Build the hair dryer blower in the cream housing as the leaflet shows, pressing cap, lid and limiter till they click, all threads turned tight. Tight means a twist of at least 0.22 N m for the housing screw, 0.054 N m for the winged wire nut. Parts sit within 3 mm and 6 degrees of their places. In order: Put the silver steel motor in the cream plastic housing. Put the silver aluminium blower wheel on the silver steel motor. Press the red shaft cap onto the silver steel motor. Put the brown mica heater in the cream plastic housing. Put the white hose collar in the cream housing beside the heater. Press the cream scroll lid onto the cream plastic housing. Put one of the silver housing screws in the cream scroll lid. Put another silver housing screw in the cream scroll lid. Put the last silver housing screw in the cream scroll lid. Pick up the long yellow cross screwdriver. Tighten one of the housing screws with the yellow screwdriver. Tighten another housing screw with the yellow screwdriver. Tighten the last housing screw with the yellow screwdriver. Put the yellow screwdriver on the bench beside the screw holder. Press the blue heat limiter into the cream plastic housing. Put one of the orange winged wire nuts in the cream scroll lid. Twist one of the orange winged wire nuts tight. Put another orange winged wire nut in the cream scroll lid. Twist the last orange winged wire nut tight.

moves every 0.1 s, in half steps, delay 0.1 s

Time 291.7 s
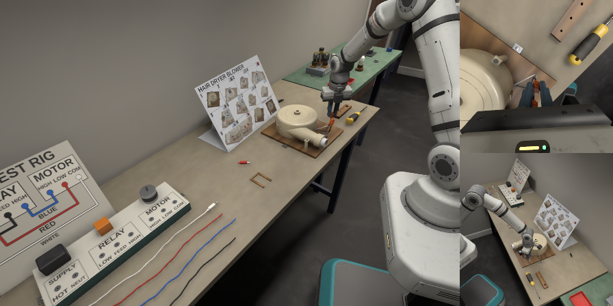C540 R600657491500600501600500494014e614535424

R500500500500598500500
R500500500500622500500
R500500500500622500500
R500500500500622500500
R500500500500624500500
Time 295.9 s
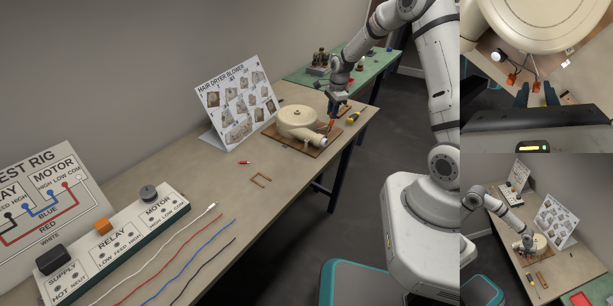C540 R600658490499600500477499597029e614535424

R502500501500378500500
R503500499500378500500
R501500498500376500500
R500500500500376500500
R500500500500378500500
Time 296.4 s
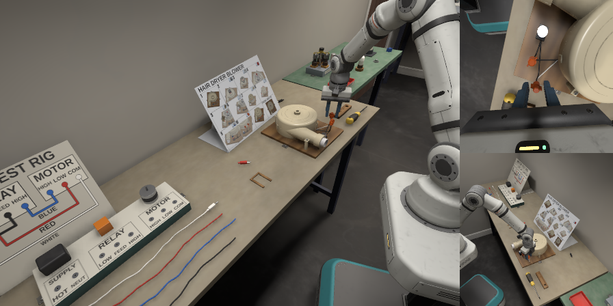C540 R600658490500600500403500523029e614535424

R502500501500378500500
R502500501500378500500
R502498501500376500500
R500498500500376500500
R500500500500378500500
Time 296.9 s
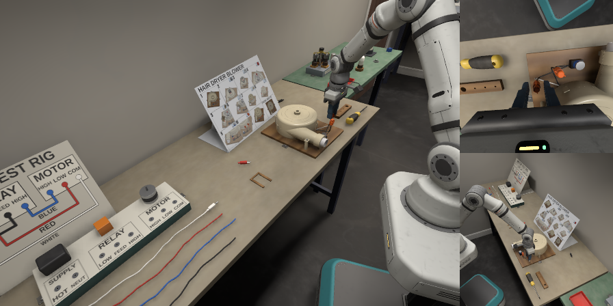C540 R600658491500600500436500423029e614535424

R500500500500378500500
R500500500500378500500
R499500502500376500500
R499500502500376500500
R499500502500378500500
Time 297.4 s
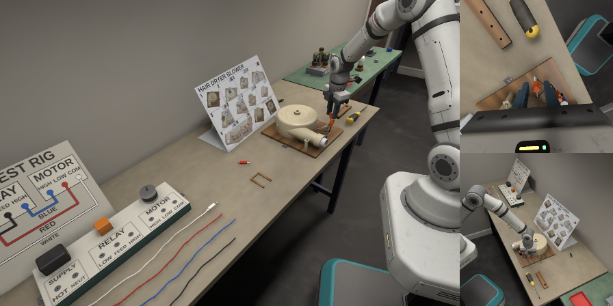C540 R600658491500600501540500409029e614535424

R500498500500378500500
R500498500500376500500
R498500499499384502471
R498500499499426502500
R500500500500472500500
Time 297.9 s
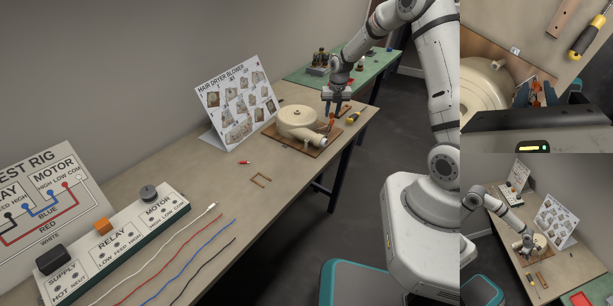C540 R600658491500600501599501490029e614535424

hold
hold
hold
hold
hold
R499500502500546500500
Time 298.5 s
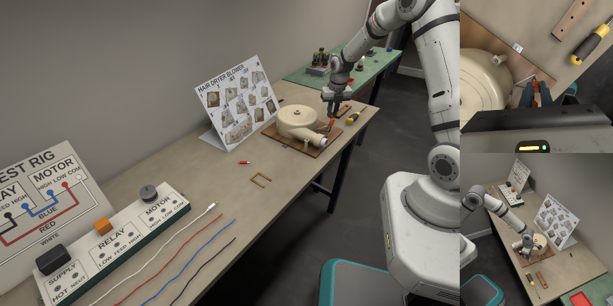C540 R600658491500600500600500495014e614535424

R500500500500592500500
R500500500502612501500
R500500500500614500500
R500500500500614500500
R500500500501614498500
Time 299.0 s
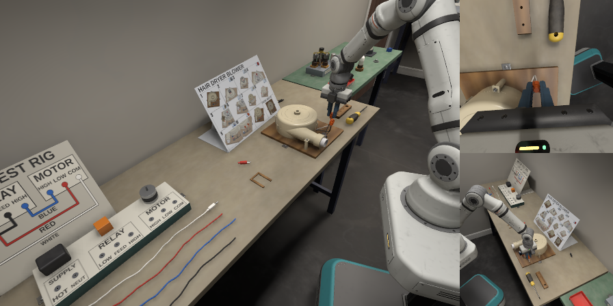C540 R600658491500600500564500423014e614535424

R500500500501614498500
R500500500500614500500
R500500500500612500500
R500500500500612500500
R500500500500614500500
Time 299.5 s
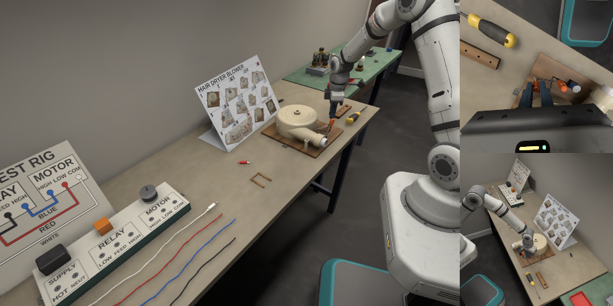C540 R600658490500600500469500405014e614535424

R500500500500614500500
R500500500500614500500
R500500500500614500500
R500500500500614500500
R500500500500612500500
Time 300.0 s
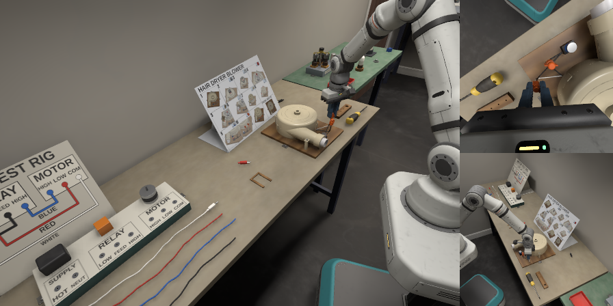C540 R600658490500600500402499478014e614535424

R498500499500612500500
R498500499498614499500
R498500499498614499500
R498500499500614500500
R498500499500612500500
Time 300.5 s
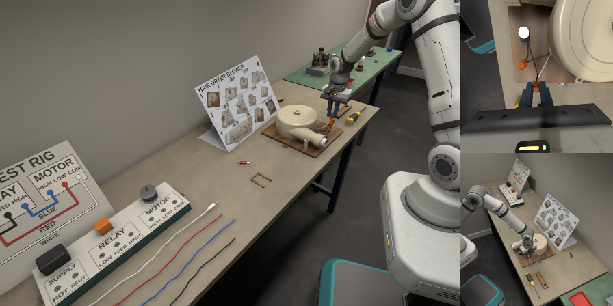C540 R600658490499600500430499572014e614535424

R498500499500608500500
R498500499500582500500
R498500499500552500500
R498500499500536500500
R498500499498532499500
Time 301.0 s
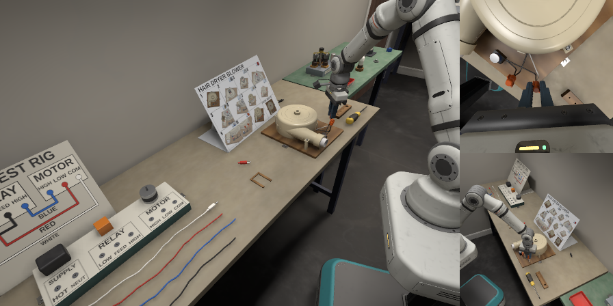C540 R600658491499600501496499600014e614535424

R498500499498532499500
R498500499500532500500
R498500499500524500500
R498500499500516500500
R498500499500512500500
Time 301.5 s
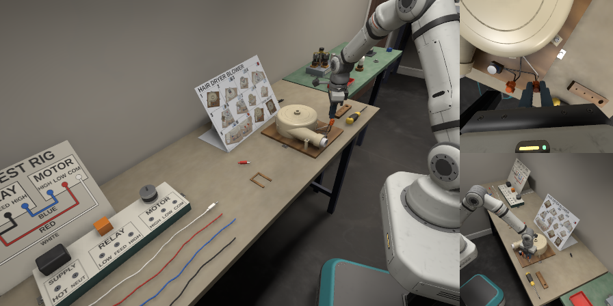C540 R600658491499600500521500598014e614535424

R498500499499510502500
R498500499499510502500
R498500499500510500500
R498500499500510500500
R498500499500512500500
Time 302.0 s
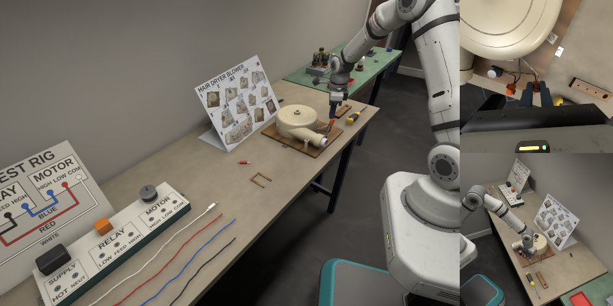C540 R600658491499600501530500595014e614535424

R500500500500498500500
hold
hold
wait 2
R500500500500500500516
hold
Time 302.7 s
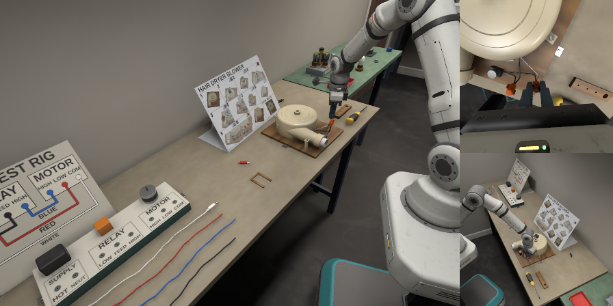C540 R600658491499600501530500595014e614535424

hold
hold
hold
hold
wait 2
R500478500
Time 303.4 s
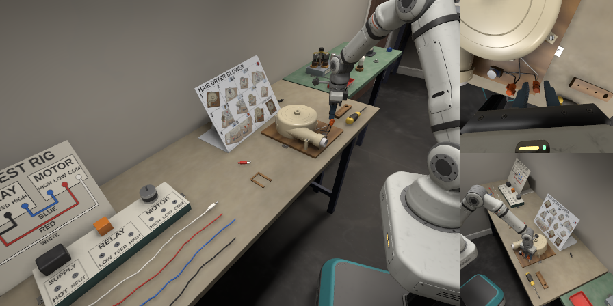C540 R600658491499600501530500595030e614535424

R501456498
R503432491
R504418482500500500521
R506412475
R506416470
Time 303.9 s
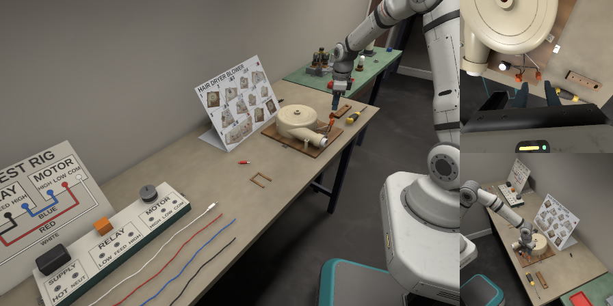C540 R601643488499600501530499595036e616529417

R507434473
R505456480
R501478490
hold
R500500500
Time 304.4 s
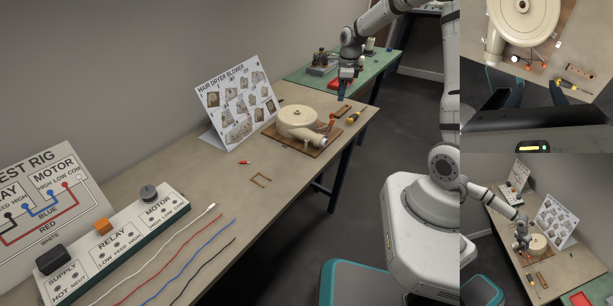C540 R602631483499600501530499595051e618522406

hold
hold
hold
hold
hold
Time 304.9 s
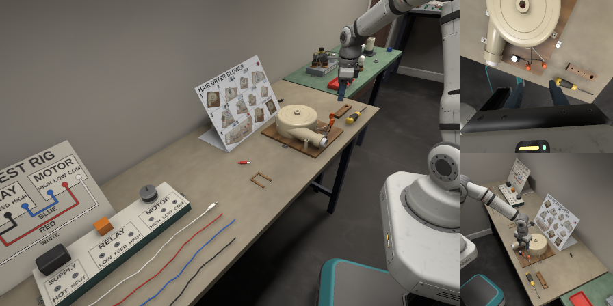C540 R602631483499600501530500595051e618522406

hold
hold
hold
hold
hold
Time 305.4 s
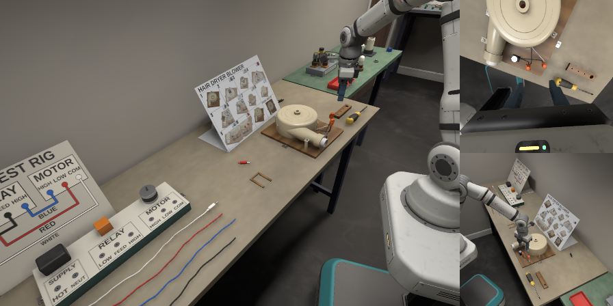C540 R602631483499600501530500595051e618522406

done
